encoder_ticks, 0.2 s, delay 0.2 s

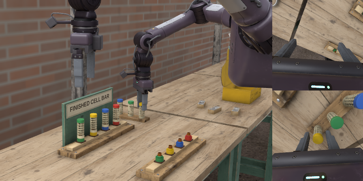R joints 99 63 -123 95 -64 2 92, 460 -378 65, 0 0 -100, 49 -87 0, 42. L joints 135 36 -134 86 -79 36 130, 539 279 322, 0 0 -100, 0 -100 0, 110. Torso joints 779. Base. Camera 269 1312 549, 12 -96 -24, -99 -13 2
3177,2769,643,3125,1316,2072,3089,42,3582,2453,522,3025,1155,2455,3527,110,779,0,0,2048

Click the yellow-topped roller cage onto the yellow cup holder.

3171,2766,643,3120,1321,2071,3094,2,3581,2453,522,3025,1155,2455,3527,110,779,0,0,2048
